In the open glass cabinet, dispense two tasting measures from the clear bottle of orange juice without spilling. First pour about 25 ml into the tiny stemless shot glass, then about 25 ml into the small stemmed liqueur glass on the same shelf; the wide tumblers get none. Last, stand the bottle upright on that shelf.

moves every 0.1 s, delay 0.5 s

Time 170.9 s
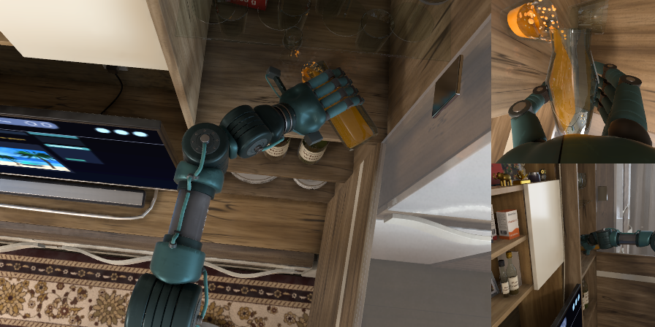C575 R548741351578544545540410519064t500456644i535534647m512539646r488539647l465538647

hold
hold
hold
hold
hold
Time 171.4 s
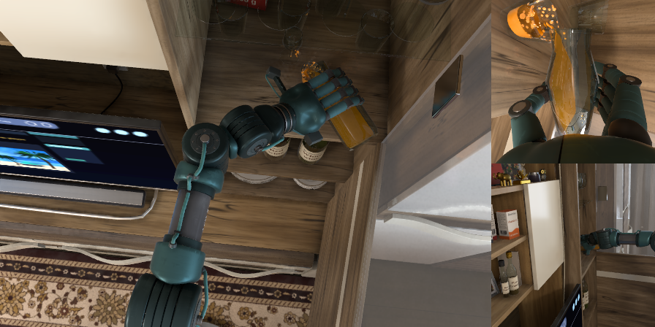C575 R548741351578544545540410519064t500456644i535534647m512539646r488539647l465538647

hold
hold
hold
hold
hold
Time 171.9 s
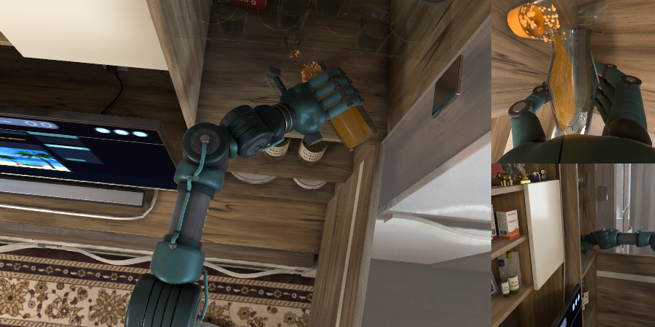C575 R548741351578544545540410519064t500456644i535534647m512539646r488539647l465538647

hold
hold
hold
hold
hold
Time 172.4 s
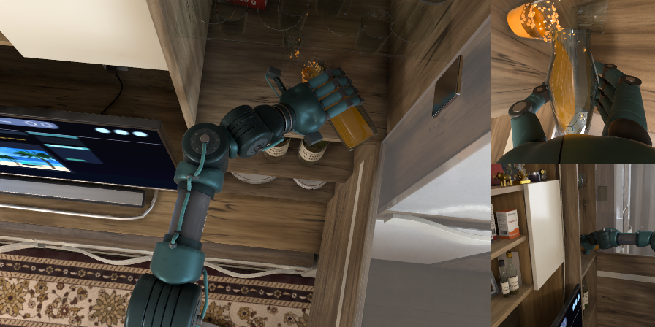C575 R548741351578544545540410519064t500456644i535534647m512539646r488539647l465538647

hold
hold
hold
hold
hold
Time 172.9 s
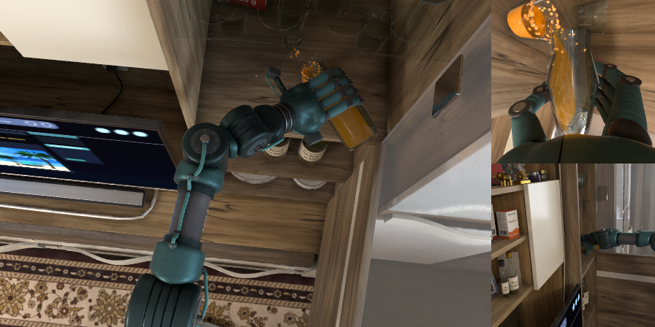C575 R548741351578544545540410519064t500456644i535534647m512539646r488539647l465538647

hold
R500501499502500501500
R501503499505500503500
R501504499507500504500
R501504499507500504500
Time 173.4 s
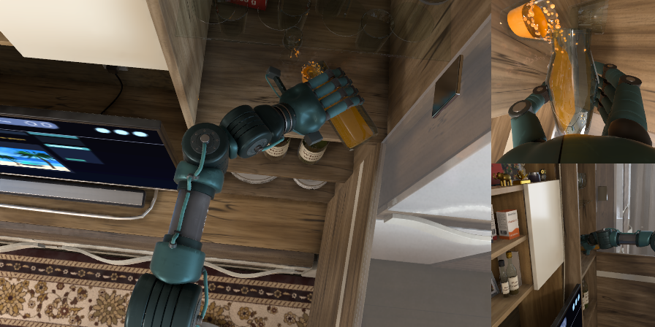C575 R548741351578544545540410519064t500456644i535534647m512539646r488539647l465538647

R500503499505500503500
R500502499503500502500
R500500499502500501500
hold
hold
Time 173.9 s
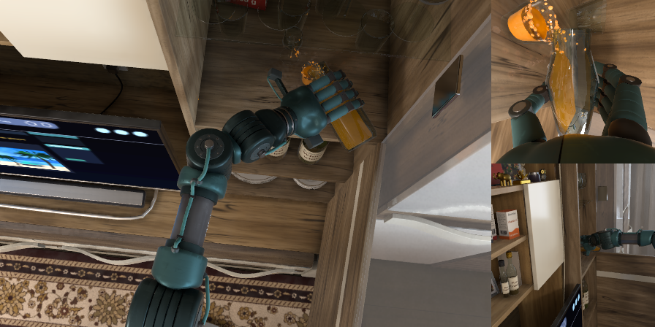C575 R549743351576543548543411512064t500456644i535534647m512539646r488539647l465538647

hold
hold
hold
hold
hold
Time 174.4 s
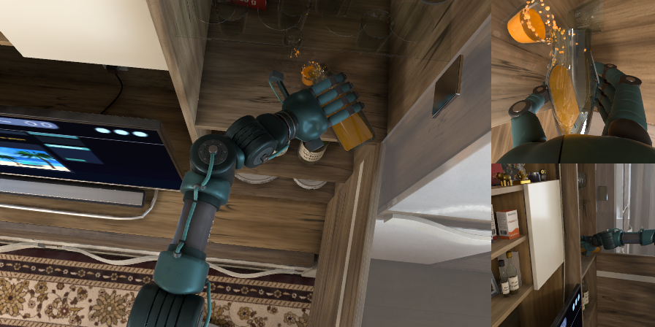C575 R549743350575543550546411507064t500456644i535534647m512539646r488539647l465538647

hold
hold
hold
hold
hold
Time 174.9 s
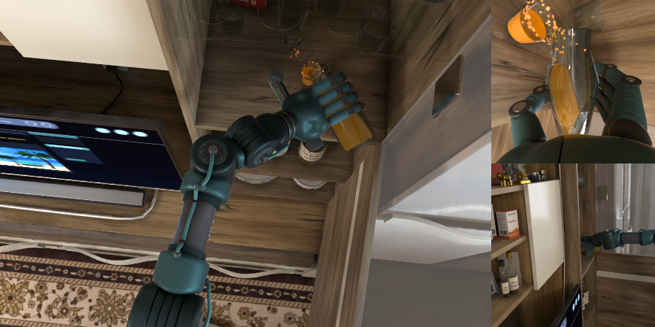C575 R549743350575543550546411507064t500456644i535534647m512539646r488539647l465538647

hold
hold
hold
hold
hold
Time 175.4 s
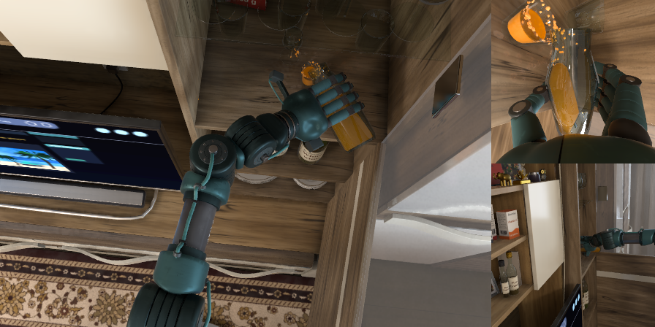C575 R549743350575543550546411508064t500456644i535534647m512539646r488539647l465538647

hold
hold
hold
hold
hold
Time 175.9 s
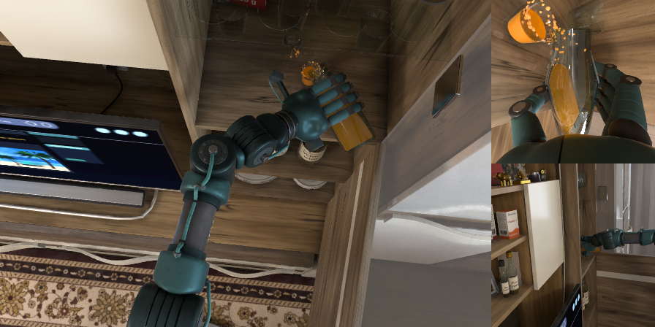C575 R549743350575543550546411507064t500456644i535534647m512539646r488539647l465538647

hold
hold
R500498500
R500495500500500500500
R500491500501500501500
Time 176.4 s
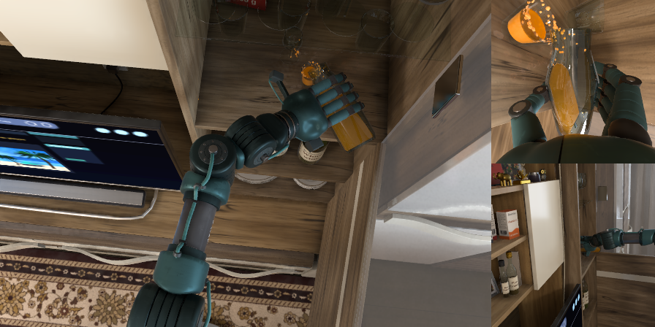C575 R549743350575543550546411507064t500456644i535534647m512539646r488539647l465538647

R499487501502499501500
R499483504503498501500
R498480507503497501500
R497478512503494501500
R495477518503492501500
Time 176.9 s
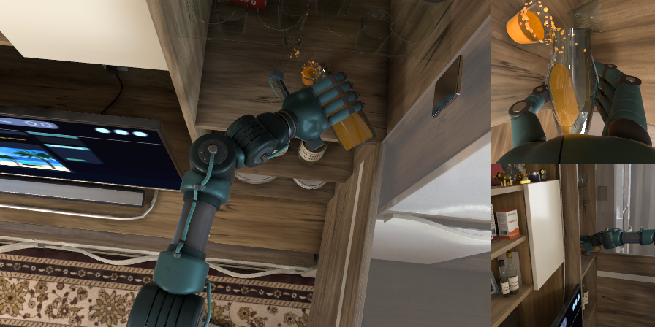C575 R549742350575543550546412507064t500456644i535534647m512539646r488539647l465538647

R494482523502490500500
R493489526500488499500
R494496524499489498500
R494500521499491497500
R495503517499493497500
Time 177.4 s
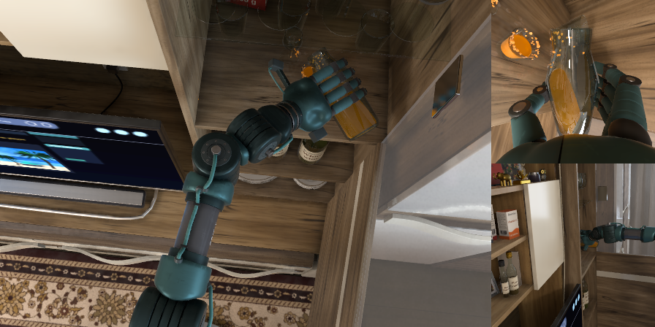C575 R548732355570542558548412505064t500456644i535534647m512539646r488539647l465538647

R497505512498495497500
R498504506498497498500
R499503503499498498500
hold
hold
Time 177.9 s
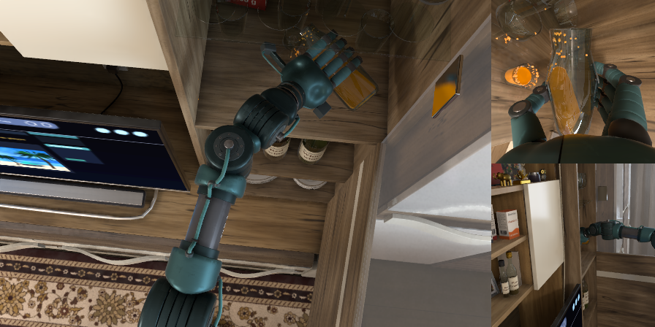C575 R544729368560540569544411514064t500456644i535534647m512539646r488539647l465538647

hold
hold
hold
hold
hold
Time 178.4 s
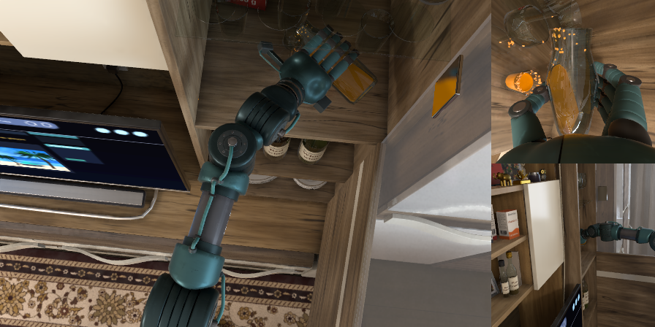C575 R544730370558540571540410517064t500456644i535534647m512539646r488539647l465538647

hold
hold
hold
hold
hold
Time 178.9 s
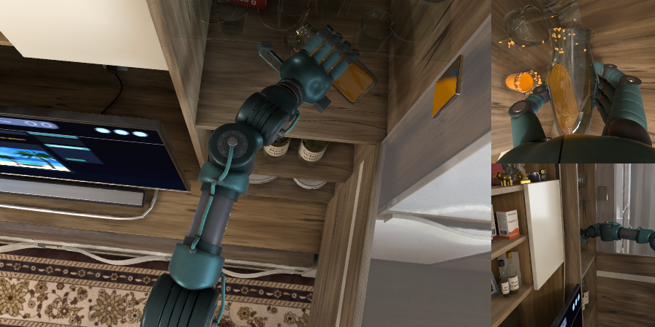C575 R544730370558540571540410517064t500456644i535534647m512539646r488539647l465538647

R500501500499500499500
R500501500498500498500
R500501500496500497500
R500500500496500496500
R500500501496500496500
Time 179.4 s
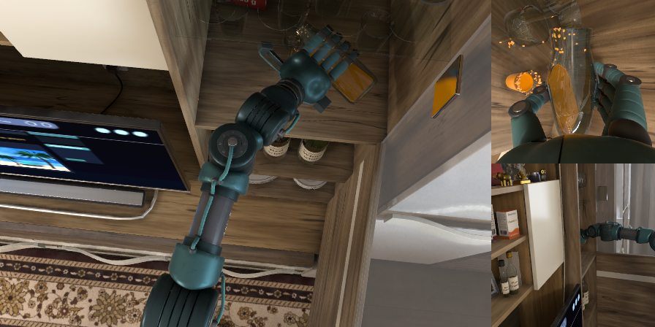C575 R543730370558540571540410517064t500456644i535534647m512539646r488539647l465538647

R500499501496500495500
R500499501496500496500
R499499500497500497500
R500499500498501497500
R500499500498500498500
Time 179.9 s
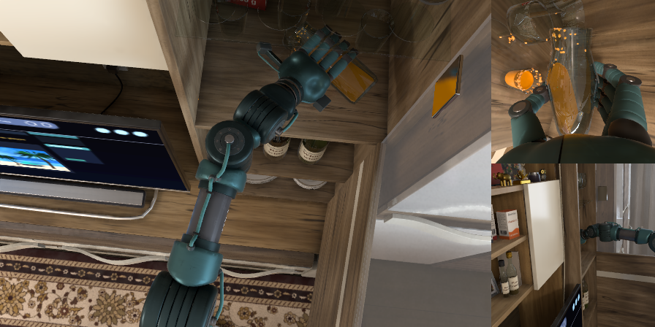C575 R544731370560540569536409521064t500456644i535534647m512539646r488539647l465538647

R500499501498500499500
R500498500499500499500
R499499500499500498500
hold
R500499500499500499500
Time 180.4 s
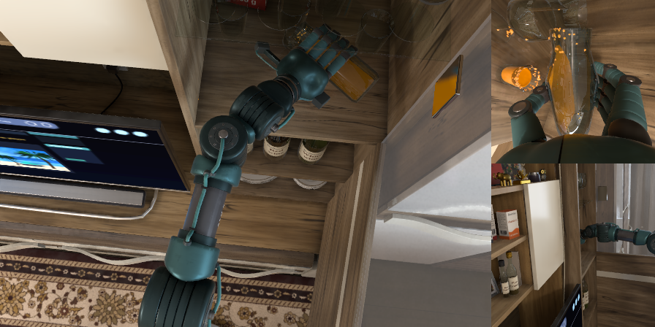C575 R544731371562540567531409526064t500456644i535534647m512539646r488539647l465538647

R500499500499500499500
R499499500498500499500
R499498500
hold
hold
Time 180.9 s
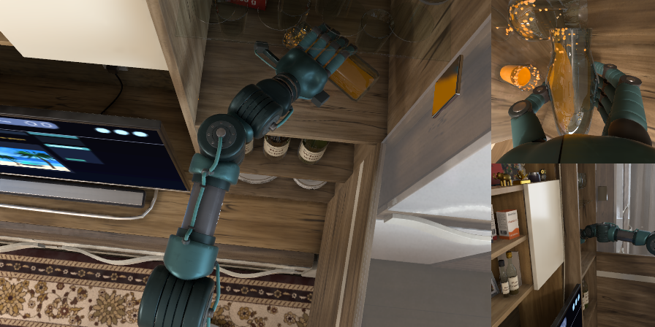C575 R544730371563540566529408528064t500456644i535534647m512539646r488539647l465538647

hold
hold
hold
hold
hold
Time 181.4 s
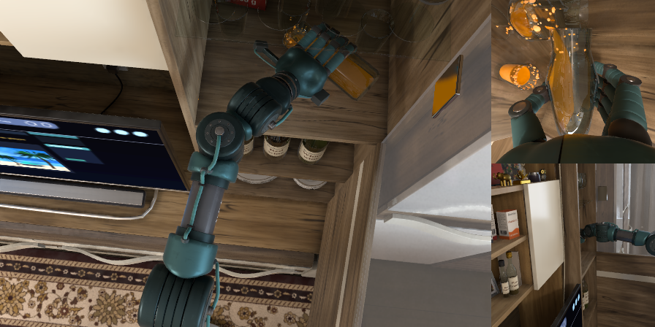C575 R543730371563541566528409530064t500456644i535534647m512539646r488539647l465538647

hold
hold
hold
hold
hold
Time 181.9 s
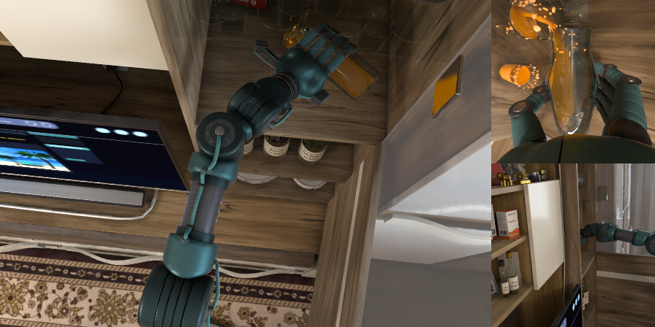C575 R543730371563541566528409530064t500456644i535534647m512539646r488539647l465538647

hold
hold
hold
hold
hold
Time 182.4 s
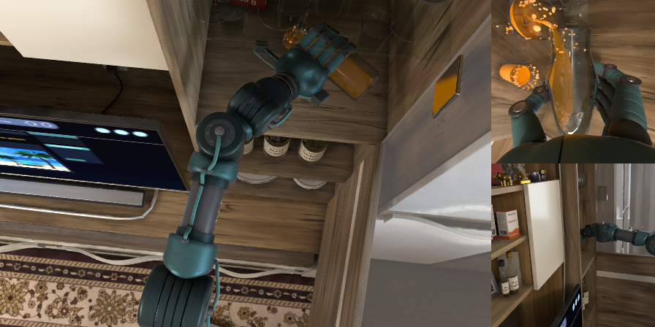C575 R543730371563541566528409530064t500456644i535534647m512539646r488539647l465538647

hold
hold
hold
hold
hold
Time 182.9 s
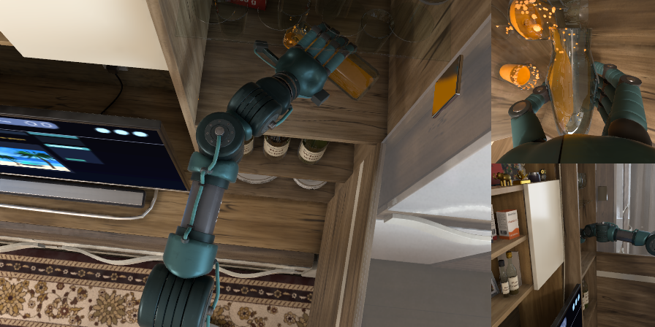C575 R543730371563541566528409530064t500456644i535534647m512539646r488539647l465538647

hold
hold
R501501500502500502500
R501501499505500504500
R501501499506500506500
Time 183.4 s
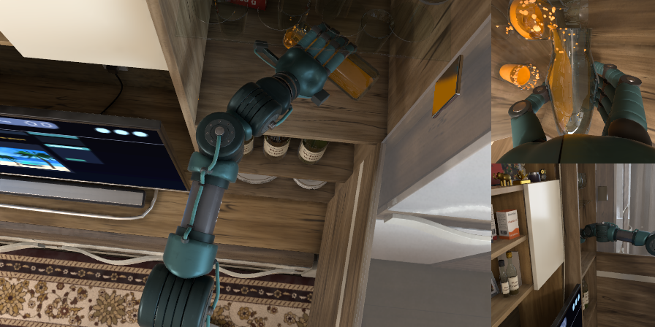C575 R543730371563541566528409530064t500456644i535534647m512539646r488539647l465539647

R501501499505500506500
R501502499504500505500
R500500499503500503500
hold
hold
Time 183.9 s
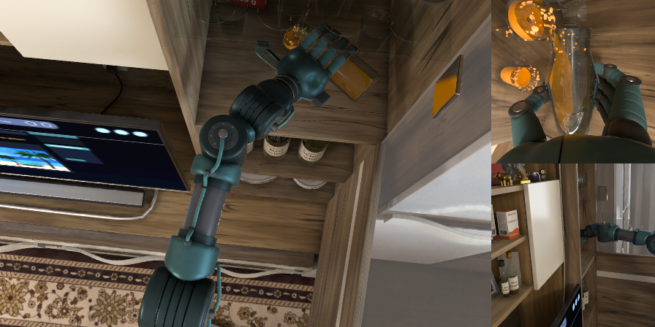C575 R544730371562540568532409525064t500456644i535535647m512539646r488539647l465539647

hold
hold
hold
hold
hold
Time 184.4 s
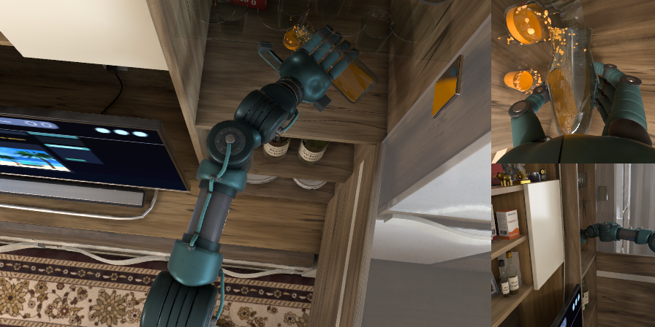C575 R544731370559540570538410520064t500456644i535535647m512539646r488539647l465538647

hold
hold
hold
hold
hold
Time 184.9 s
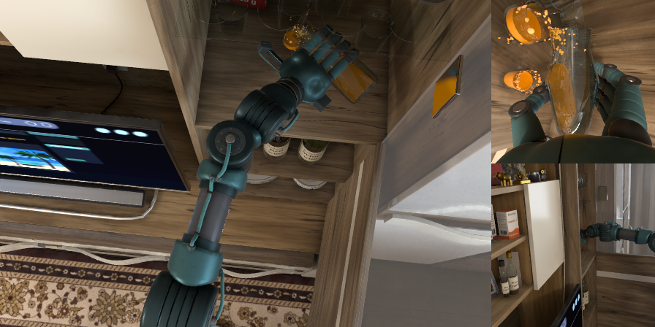C575 R544731370559540570538410520064t500456644i535535647m512539646r488539647l465538647

hold
hold
hold
hold
hold
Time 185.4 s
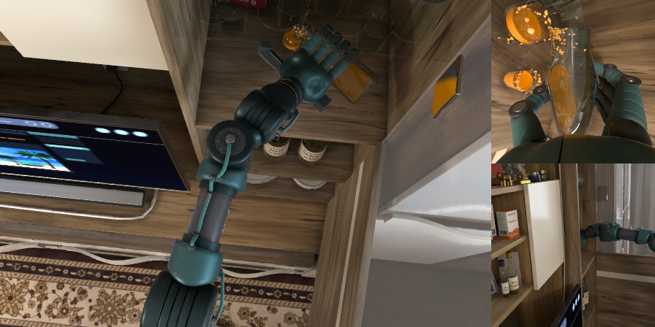C575 R544731370559540570538410520064t500456644i535535647m512539646r488539647l465538647

hold
hold
hold
hold
hold
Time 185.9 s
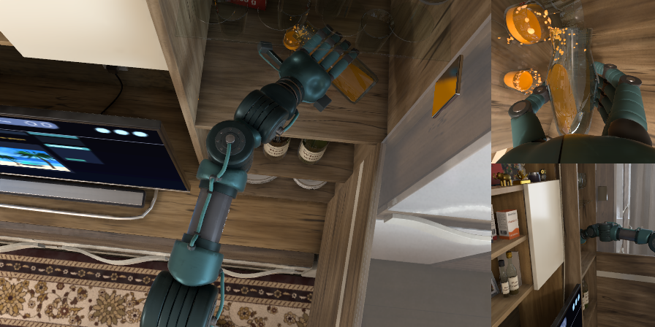C575 R544731370559540570538410520064t500456644i535535647m512539646r488539647l465538647

R500498500501500501500
R499497499502500502500
R499494499504500504500
R499493498507500507500
R499492497509500510500
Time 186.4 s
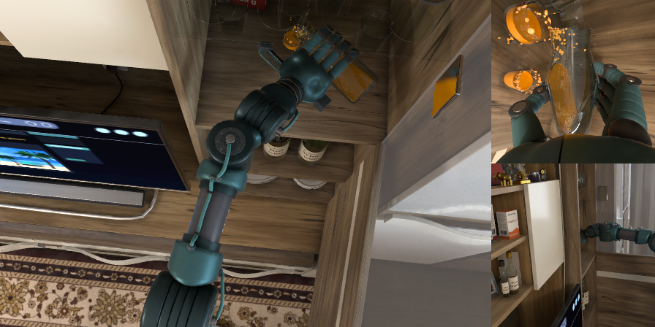C575 R544731370559540570538410520064t500456644i535535647m512539646r488539647l465538647

R499491496511500511500
R500491495512500512500
R501493494513500513500
R501494493513500513500
R502495493513500514500
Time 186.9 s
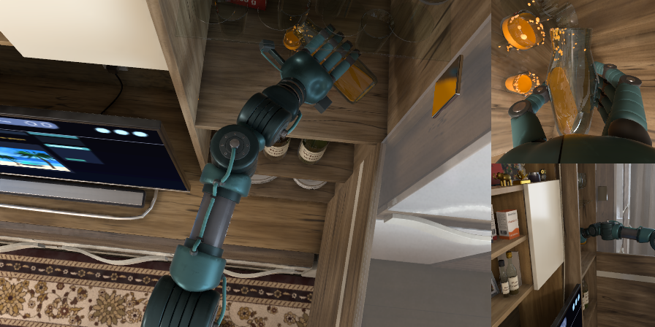C575 R544729370556539573545412512064t500456644i535535647m512539646r488539647l465538647

R502496492513500514500
R504497491514500514500
R504499491513500513500
R506500490513500513500
R506502489513500514500
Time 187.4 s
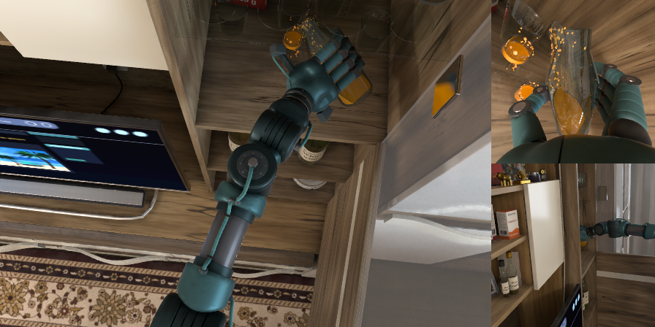C575 R543725367548533581565424492064t500456644i535535647m512539646r488539647l465539647

R506503489513500514500
R506504488513500513500
R506506489513500513500
R507507488513501514500
R508509488513501514500
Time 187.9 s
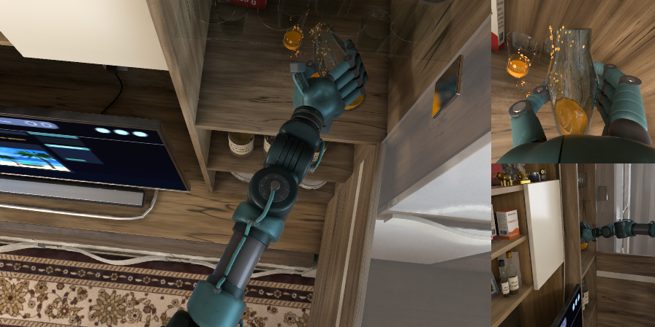C575 R546724363541522588581447475064t500456644i535535647m512539646r488539647l465539647

R508511488513500513500
R508513488512500513500
R505514491509500510500
R503514495505500505500
R501511499502500502500
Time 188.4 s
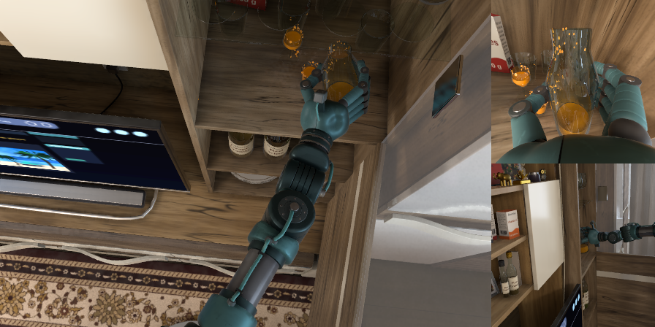C575 R549727356538510592591477465064t500456644i535535647m512539646r488539647l465539647

R501506500
R500504500
hold
hold
R500500500
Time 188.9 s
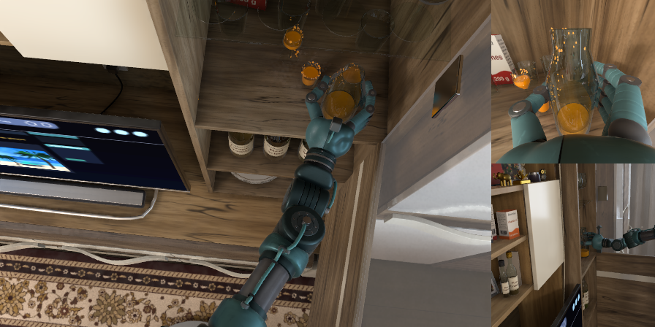C575 R552734352537500593593499463064t500456644i535535647m512539646r488539647l465539647

hold
hold
R500501500t500515498i500493499m500493499r500493499l500493499
Rt500499500i500499500m500499500r500499500l500499500
Ri500501500m500501500r500501500l500501500
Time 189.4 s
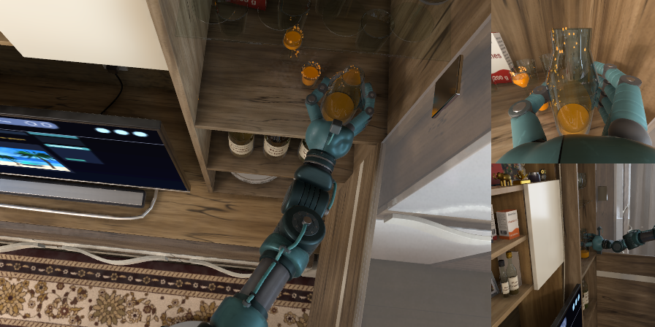C575 R552735352537500593593499463064t500456644i535535647m512539646r488539647l465539647

hold
Rt500501500i500501500m500501500r500501500l500501500
Rt500499500i500501500m500501500r500501500l500501500
Rt500496500i500505500m500505500r500505500l500505500
Rt500492501i500514500m500509500r500509500l500509500
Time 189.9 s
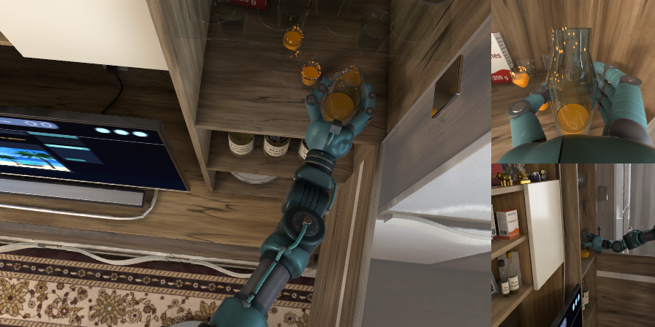C575 R552735352537500593593499463067t500455644i535535647m512540647r488540647l465539647

Rt500489501i500516500m500511500r500511500l500511500
Rt500488501i500515500m500511500r500511500l500511500
Rt500491500i500509499m500509500r500509500l500509500
Rt500495500m500505500
hold
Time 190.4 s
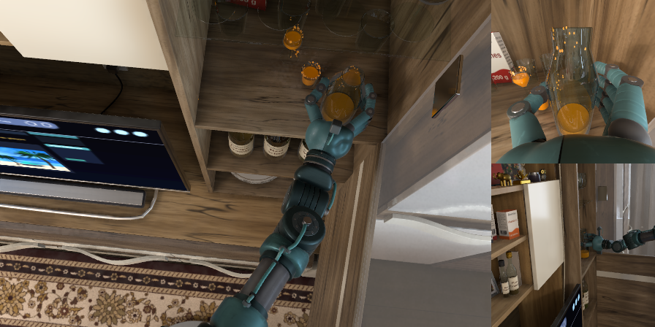C575 R552735352537501593593499463073t500452644i535539647m512543647r488543647l465543647

Rt500499500i500501500
hold
hold
R499500498
R498500496
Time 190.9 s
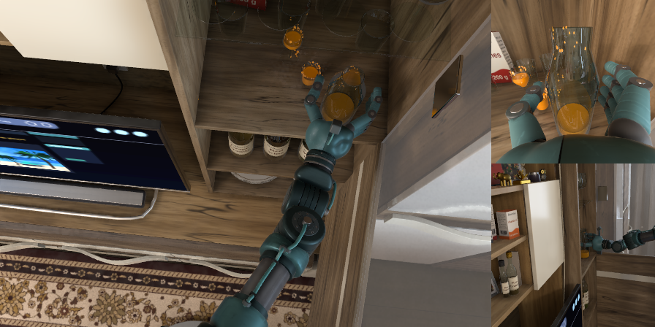C575 R552735352537500593593499463097t500441645i535556646m512556647r488556647l465556647

R497499491
R494499485
R491499478
R489497471
R487495465
